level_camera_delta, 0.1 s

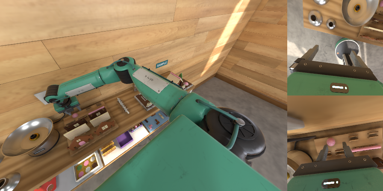R -459 536 376, -15 97 19, 80 0 60, 50. L -537 286 -10, 0 100 0, 78 0 63, 110. Base. Camera 600, 0 71 70, 100 0 0

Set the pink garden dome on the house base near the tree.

R481509492501499502500 L500500500 B500500500
